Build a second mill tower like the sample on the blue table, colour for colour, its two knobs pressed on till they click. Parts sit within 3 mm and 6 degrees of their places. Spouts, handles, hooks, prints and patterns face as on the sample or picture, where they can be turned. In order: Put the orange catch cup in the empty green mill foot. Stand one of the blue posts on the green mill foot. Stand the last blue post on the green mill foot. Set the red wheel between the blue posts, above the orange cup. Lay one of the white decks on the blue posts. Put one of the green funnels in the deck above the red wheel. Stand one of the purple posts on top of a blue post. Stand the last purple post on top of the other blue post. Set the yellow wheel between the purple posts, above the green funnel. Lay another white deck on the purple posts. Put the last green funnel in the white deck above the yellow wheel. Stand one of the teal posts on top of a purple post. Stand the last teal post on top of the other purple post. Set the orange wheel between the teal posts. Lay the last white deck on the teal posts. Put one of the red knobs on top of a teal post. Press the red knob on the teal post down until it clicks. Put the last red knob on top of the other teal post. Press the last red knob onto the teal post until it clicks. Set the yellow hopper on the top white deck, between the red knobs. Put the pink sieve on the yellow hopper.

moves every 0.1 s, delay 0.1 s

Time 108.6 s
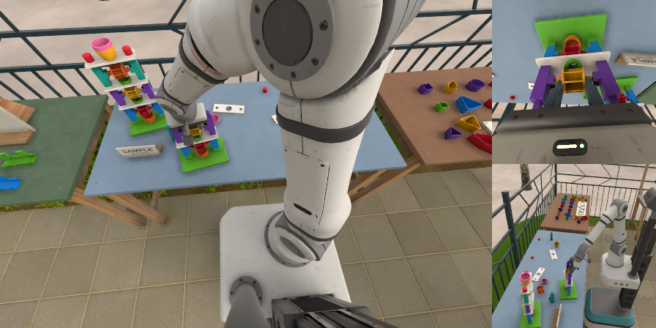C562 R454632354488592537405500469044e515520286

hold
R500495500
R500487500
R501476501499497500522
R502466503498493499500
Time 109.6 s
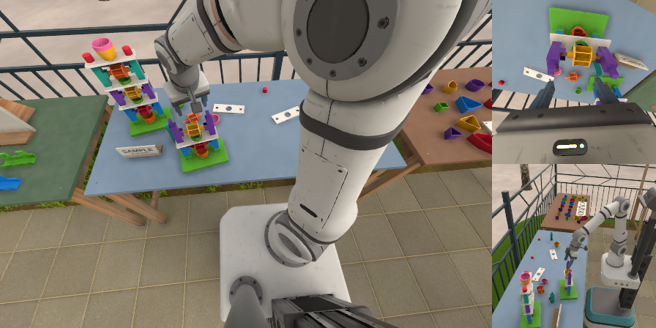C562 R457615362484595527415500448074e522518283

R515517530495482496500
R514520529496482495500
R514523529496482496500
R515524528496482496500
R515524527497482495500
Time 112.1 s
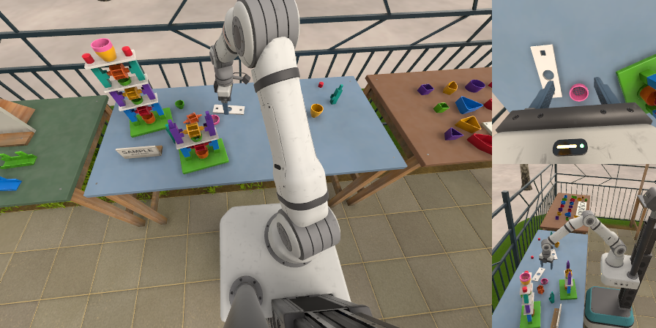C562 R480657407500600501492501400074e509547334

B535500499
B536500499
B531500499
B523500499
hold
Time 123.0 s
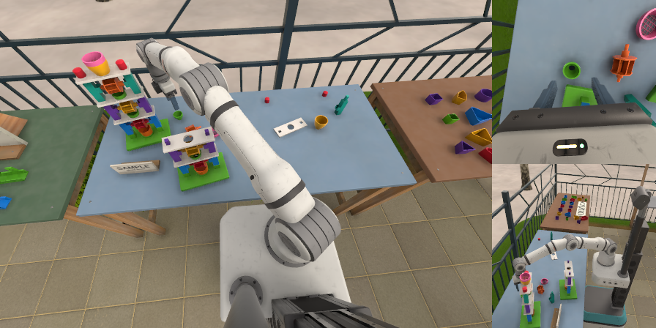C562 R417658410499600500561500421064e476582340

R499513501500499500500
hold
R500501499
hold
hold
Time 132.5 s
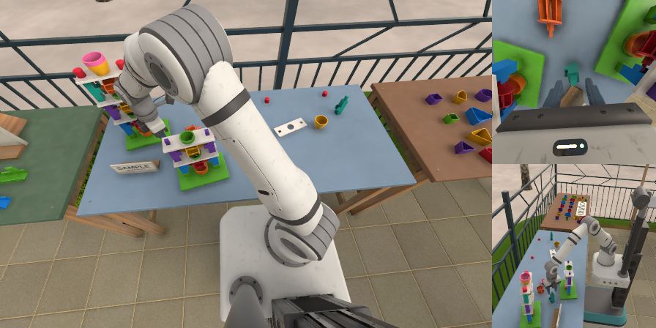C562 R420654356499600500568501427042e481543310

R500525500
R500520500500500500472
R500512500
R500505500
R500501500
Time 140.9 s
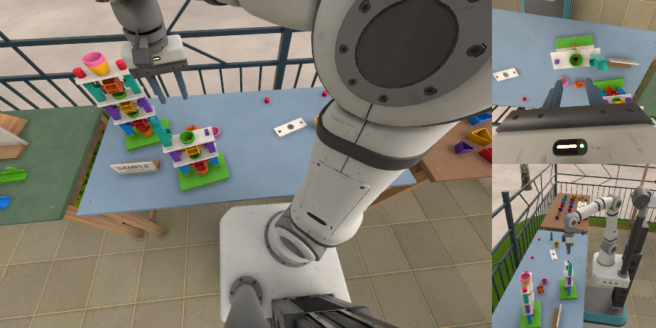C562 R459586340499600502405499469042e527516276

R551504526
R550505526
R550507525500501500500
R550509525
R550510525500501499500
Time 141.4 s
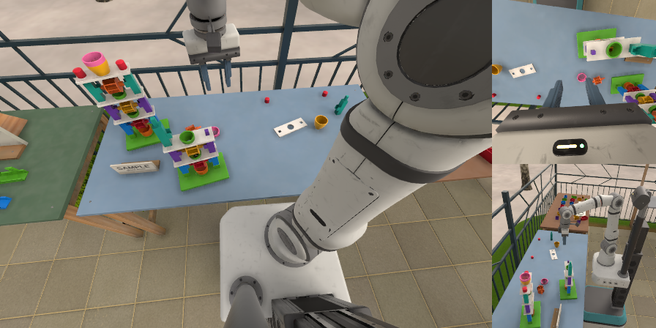C562 R485588353499600501404499471042e533516274

R550511526
R550512526501501499500
R550513526
R550514525500501499500
R550514525
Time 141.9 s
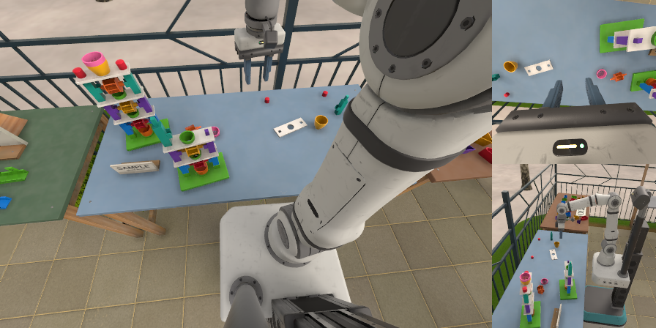C562 R511593367499600502404500472042e534516278

R550515525500501500500
R549516525
R549517525500501499500
R549518526
R549518526501501499500
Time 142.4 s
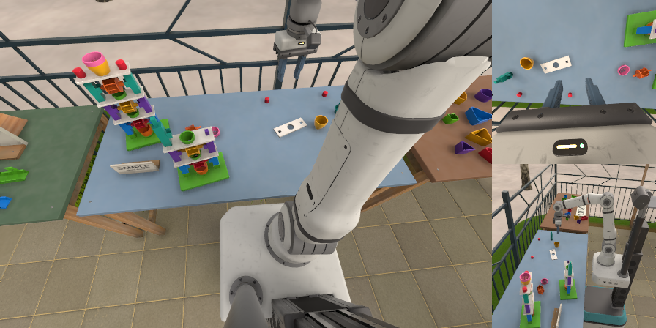C562 R537601380499600501404500474042e537518289

R548519525
R548519524500501500500
R548520524
R548521524500501499500
R547521524
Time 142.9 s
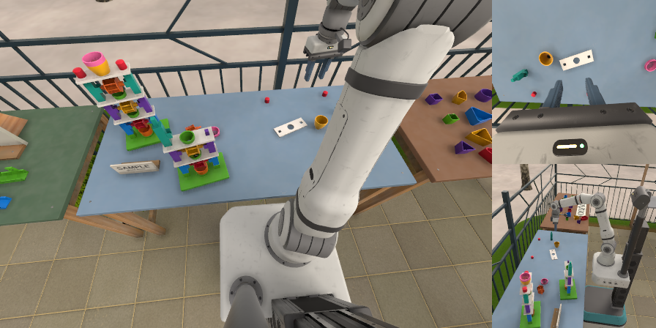C562 R562610392499600501403499475042e544523305

R546521524501501499500
R547522524
R547523524500501500500
R546524524500501500500
R545525523
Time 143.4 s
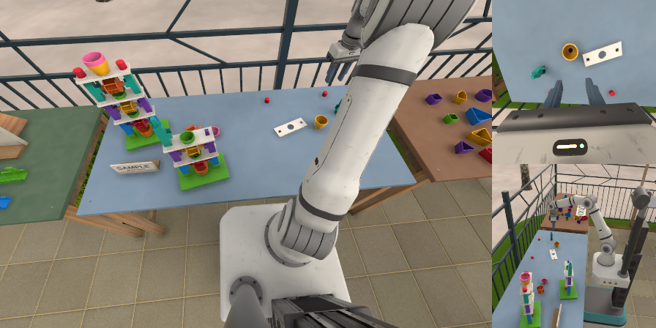C562 R587622405500600501403500476042e557534322

R545525522500501499500
R545526522
R543528522
R538527519
R531526516
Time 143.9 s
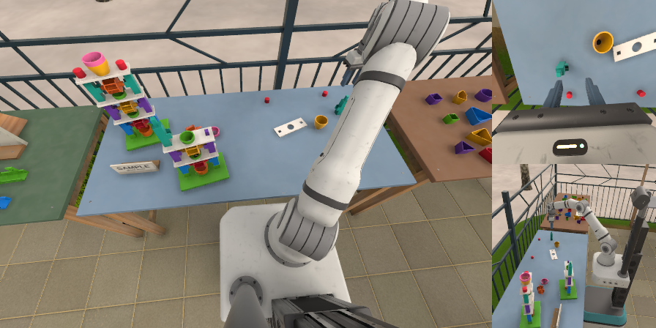C562 R610635417500600500403500478042e571552337

R521521511
R511515506
R504507502
hold
hold
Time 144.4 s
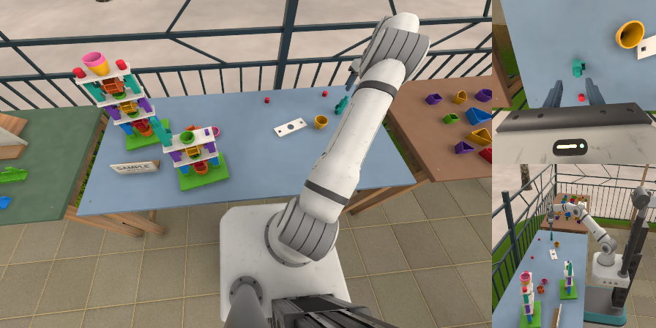C562 R620645422500600500403500478042e577563343

hold
R496507498
R494515496501499500500
R494523497
R497527498
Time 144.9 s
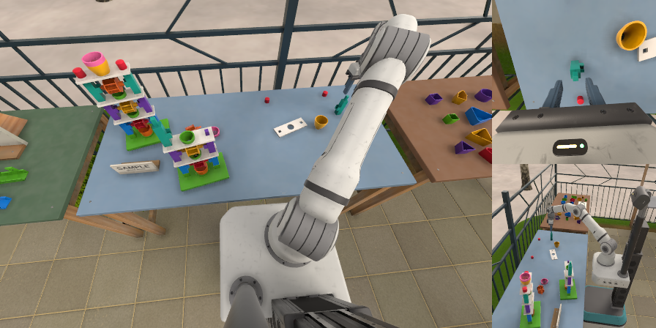C562 R619649421501600501403501477042e577563342

R499531499
R500530500
R500526500
R500521500500500500472
R500512500
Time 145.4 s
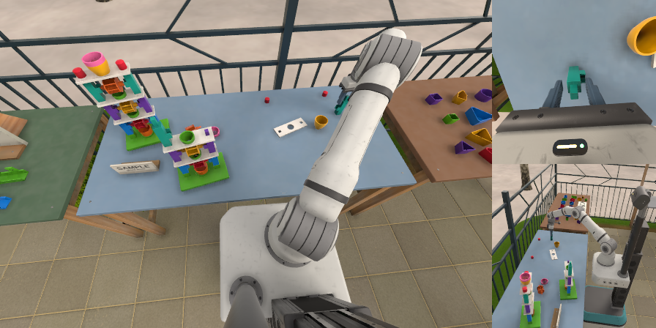C562 R618664421500600501403501477042e578567345

R500505500
hold
hold
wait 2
R500492500
R498482499
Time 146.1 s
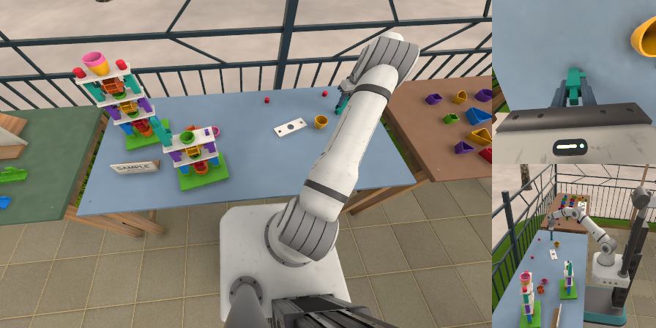C562 R618666421500600501403501477023e578569346

R491470495
R481464490
R471463484
R464466480500499500500
R459469478
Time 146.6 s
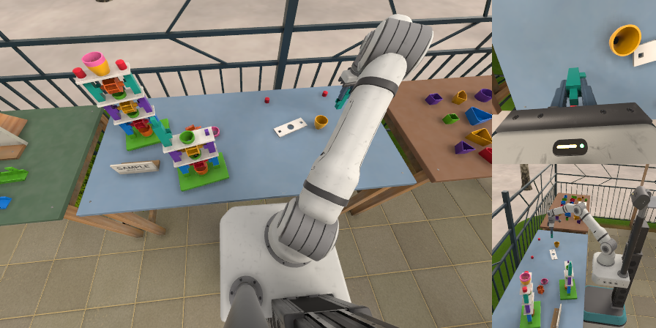C562 R611652417501600502403501477023e573557340

R457472477
R456475476499499501500
R456477476
R455478476
R454478475500499500500
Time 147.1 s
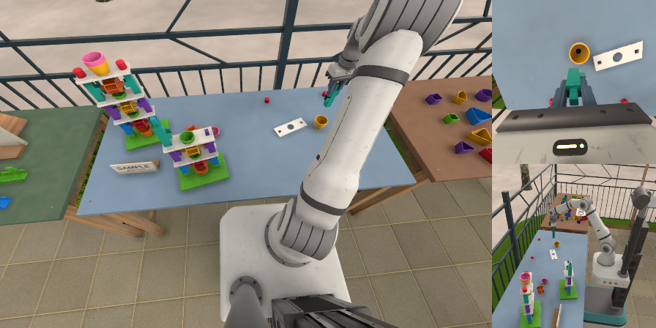C562 R589638405500600502403501475023e559538326

R454479475
R454480475
R454480476499499501500
R454480476
R454481475
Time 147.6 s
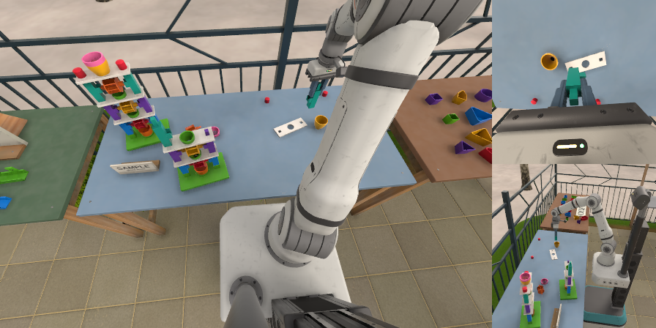C562 R565627392501600502404501474023e546526311

R454481475500499500500
R454481475
R454481476
R454481476499499501500
R454481476
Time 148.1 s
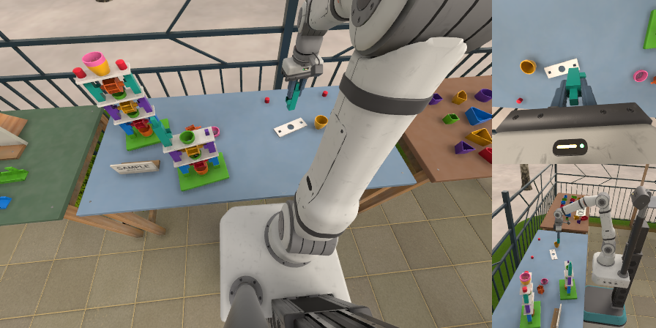C562 R541617379501600502404501473023e537519294

R454482475
R453481475
R453481475500499500500
R453482476
R453482476499499501500
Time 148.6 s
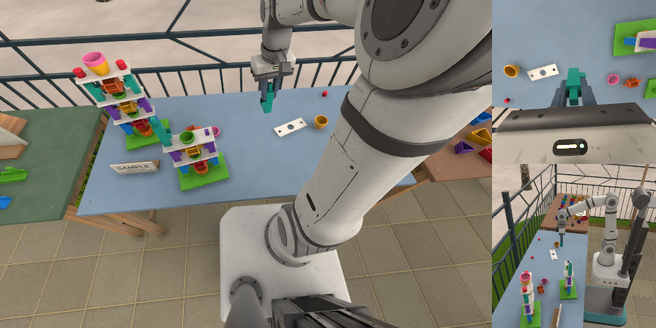C562 R516608365501600502404501471023e534516279

R453483476499499501500
R453483476
R452483475500499501500
R452484475
R453486475
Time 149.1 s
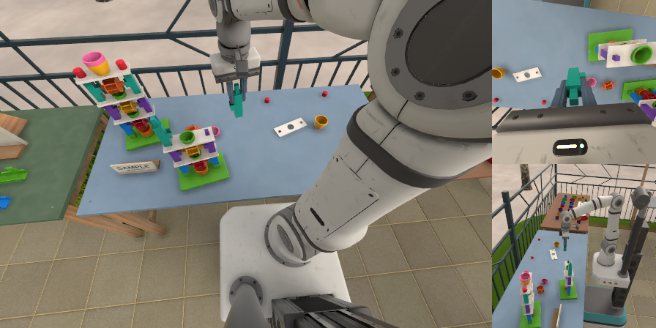C562 R492599352500600502405501470023e534516272

R456491478
R461495481
R472501487
R484505493
R494505498
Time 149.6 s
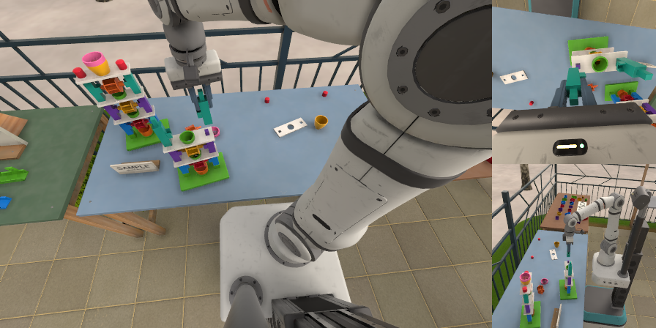C562 R472595341500600501405500470023e532516273

hold
hold
R500500500
R500501500
R500506500500499500500
R500511500
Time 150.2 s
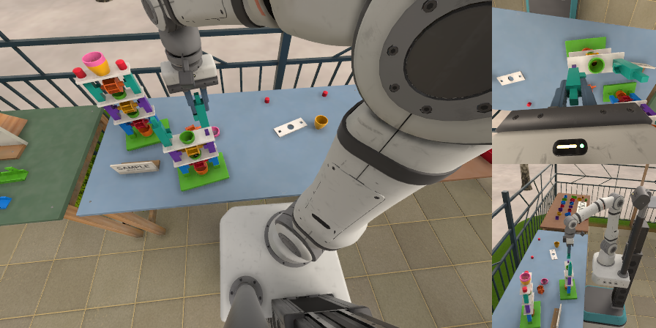C562 R470597340499600501405500470023e531516273

R500513500
R500513500
R500512500
R500510500
R500509500
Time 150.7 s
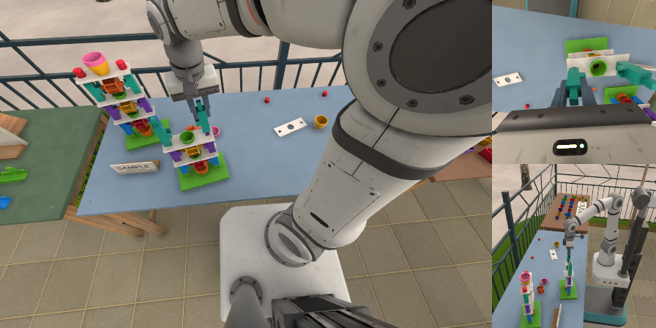C562 R470603340499600501405500469023e530516274

R500508500
R500506500
hold
hold
R500507500
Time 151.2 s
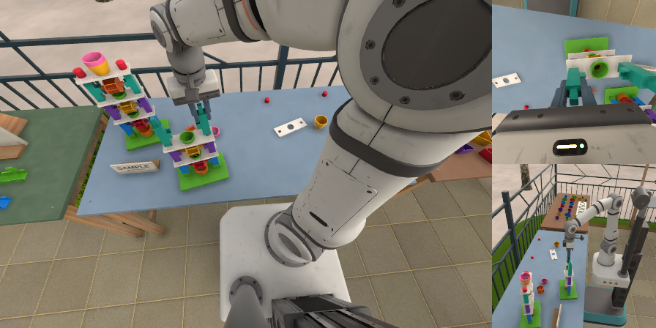C562 R470606340499600501405499469023e530516275

R500510500
R501512500
R501512499
R500509499
hold
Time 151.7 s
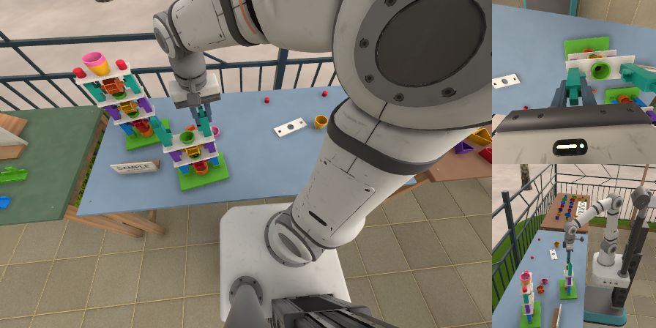C562 R470608340499600502405499469023e529516276

hold
R500504500
R500502500499500499513
R500501500
hold
hold
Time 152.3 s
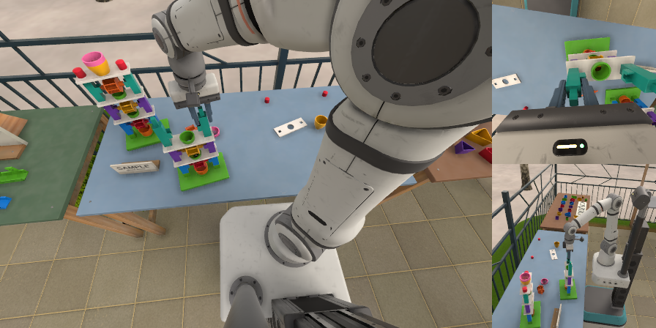C562 R470608340500600501405500469032e529516276

R501498500
R500492500
R500484500
R500477500
R500474500
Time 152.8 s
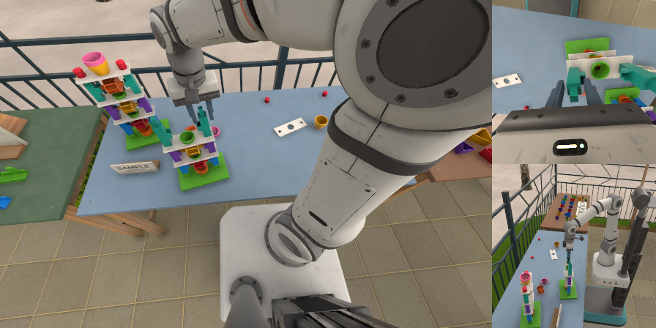C562 R470605340500600501405500469036e530516275

R500470500
R498470502500500500522
R494477508500499500500
R489489515499498500500
R484507523497497499500
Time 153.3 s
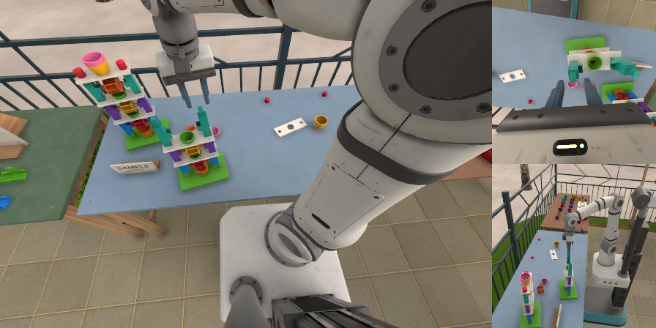C562 R469591342500600501405500468039e531516274

R480521528496497499500
R478532530496496498500
R478537530496495498500
R479540530496495498500
R479541530496495499500
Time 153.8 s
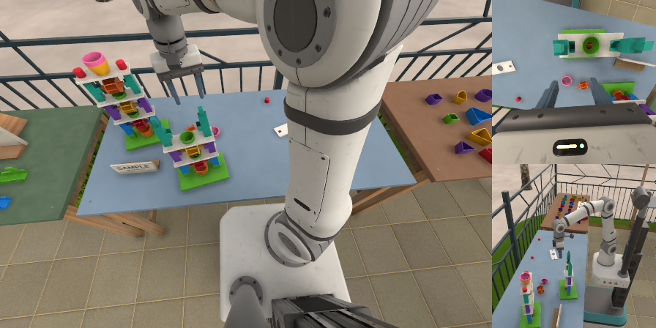C562 R459602355503600494408500462058e516520291

R479541529496495499500
R479540528496495498500
R480541528496495498500
R480542527496495498500
R481542526496496498500
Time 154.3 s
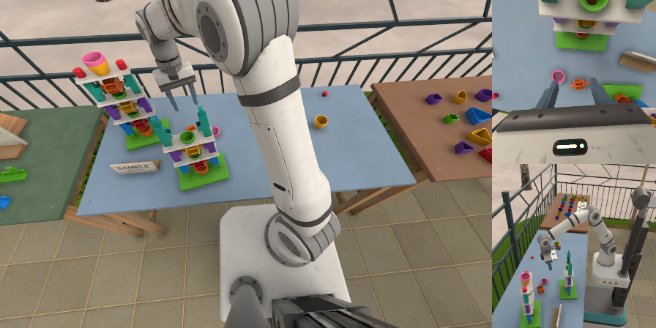C562 R448623370507599487411500454058e500534311

R482544525496496498500
R484546524496495498500
R486546521497495498500
R489544515498497499500
R493539510499498499500
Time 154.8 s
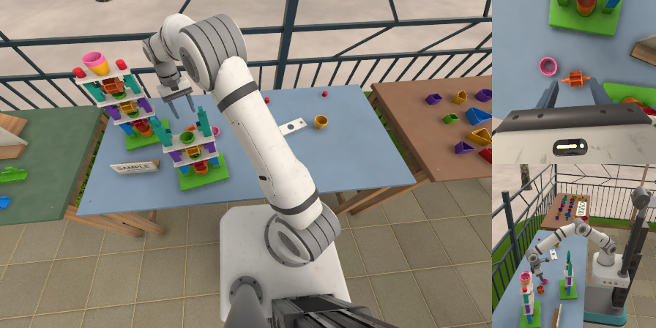C562 R439647383513597480416500446058e486555329

R496529505
R498519502
hold
R501502500
hold
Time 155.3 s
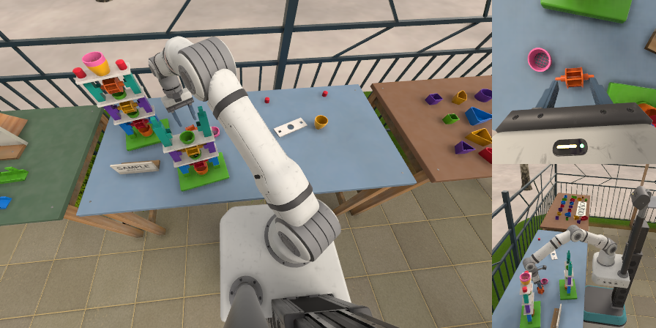C562 R437660386515597479417501445058e482564334

hold
R500505500
R500512500500500501500
R500519500
R500521500
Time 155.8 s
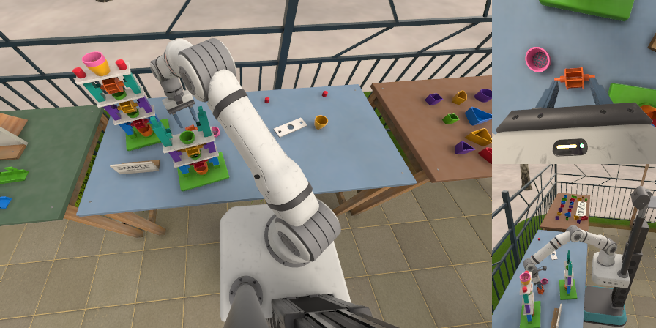C562 R437664386514597479417500445058e482565334

R500519499500501500500
R499515500500501500475
R500509500
R500505500
hold
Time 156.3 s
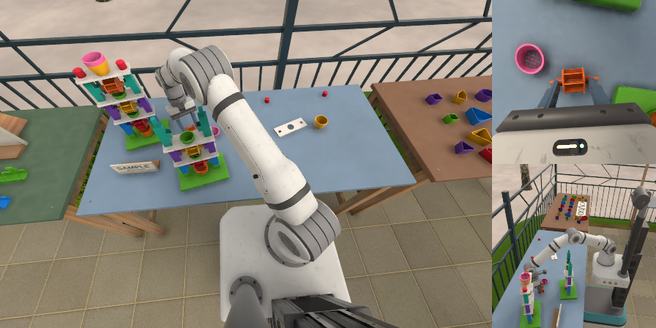C562 R437672386514597479416500445049e480569336

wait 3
R500499500500500500492
hold
hold
R500500500
R500496500
R500488500
R501475498501500501500
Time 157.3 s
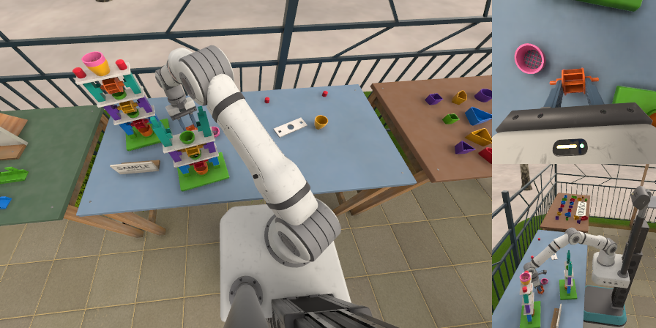C562 R437671386514597479416500445039e480569336

R502464494503501502500
R503456489505502503500
R505452484508503505500
R506452480511504506500
R508452477512505507500
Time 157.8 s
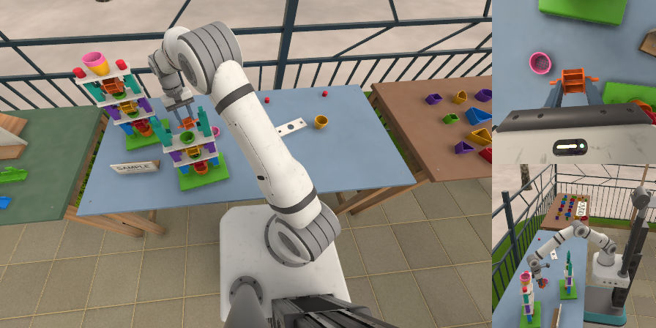C562 R438653382508599486415500448039e486553327

R508454475511505506500
R510455474511505506500
R510456472511504506500
R510456471512504506500
R510456471512504505500
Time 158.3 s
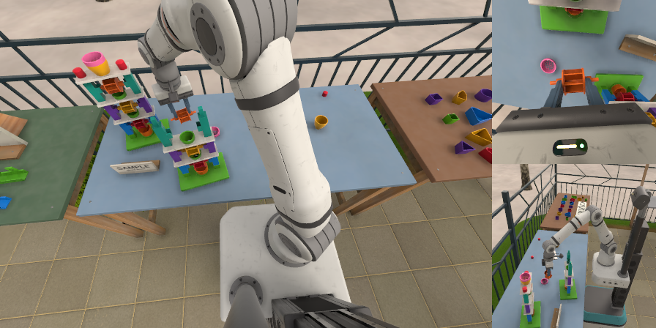C562 R443629369496600507411499455039e502529304

R510457471512505505500
R511457471511505505500
R511457471511505505500
R511457470512504505500
R512458469513504504500
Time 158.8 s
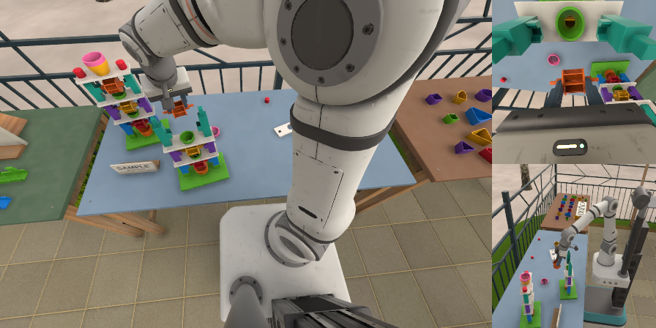C562 R448606354487595529407499463039e521518280

R512461469511504504500
R512467470509504503500
R510480473506503502500
R508495478503501501500
R505508486501500500500
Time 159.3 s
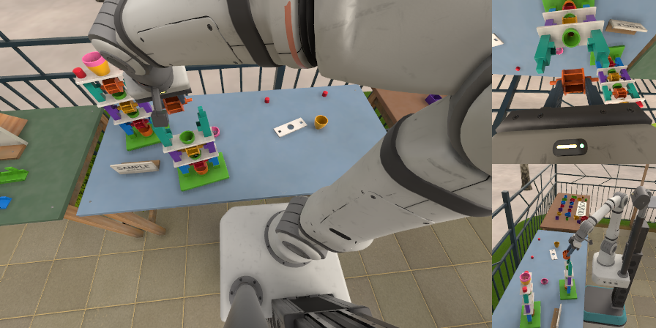C562 R454588338484587547405499469039e541516265

R503513493
R501511497
hold
hold
R500500500
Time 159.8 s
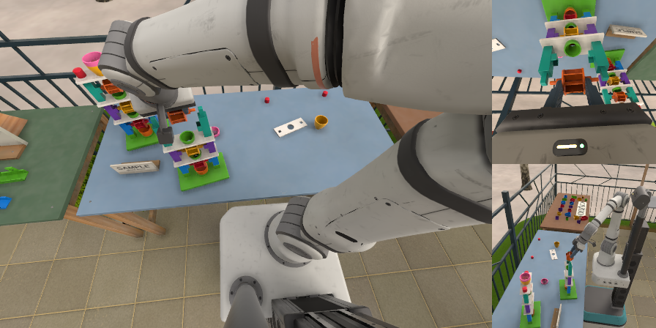C562 R456593334484586548405499469039e544516264

hold
R500504501
R500510501
R500515501
R499516500
R500516500
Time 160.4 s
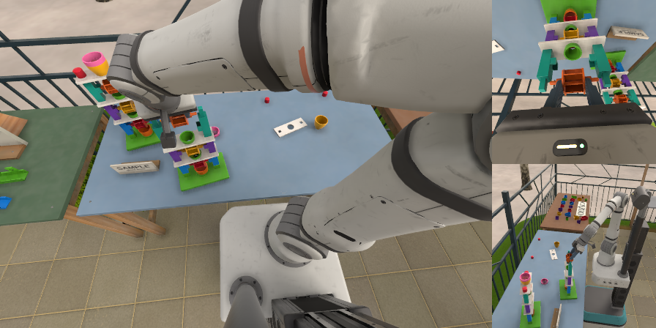C562 R456597334484586548405499469039e543516264

R500516500
R500516500
R500516500
R500515500
R500514500
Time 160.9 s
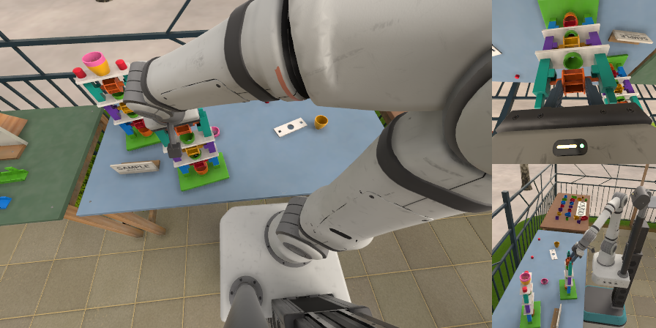C562 R456606334484586548405499469039e540516266

R500511499
hold
hold
hold
R500500500500501500513
hold
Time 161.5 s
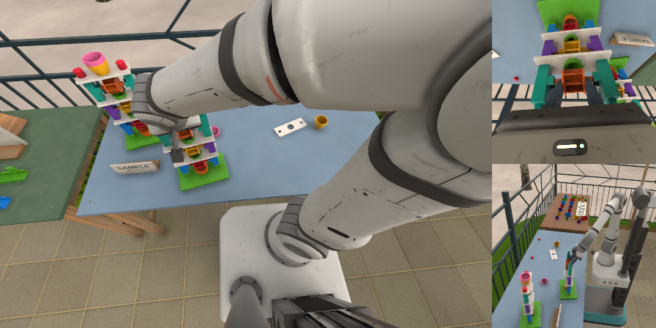C562 R456609334484586548405499469039e538516267

R500500500500500500500
hold
R501495500
R500487500
R501474501500501500522
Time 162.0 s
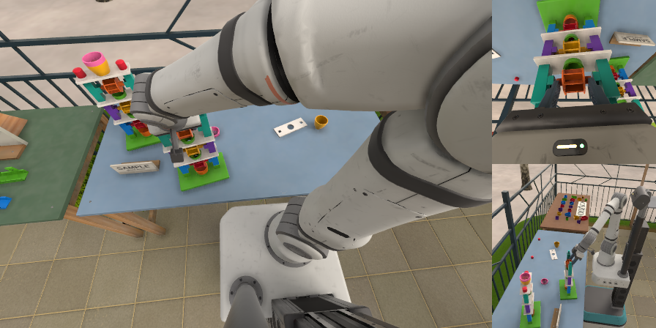C562 R456609334484586548405499469052e538516267

R503462502499503500500
R510457506498506499500
R519458511497510499500
R528468517495513499500
R538484523495514499500
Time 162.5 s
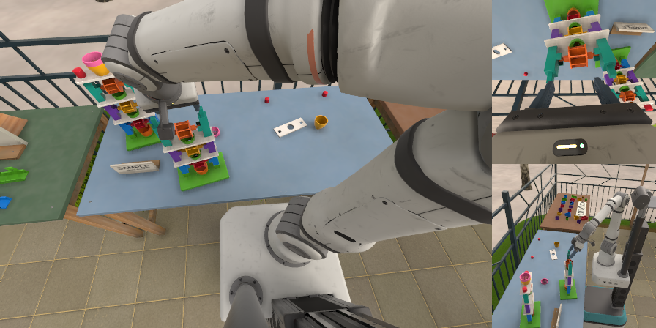C562 R460591336488588547403499477074e544516263

R544501527495515499500
R545513528494516499500
R544522527494517500500
R543527527494517500500
R543530525494517500500
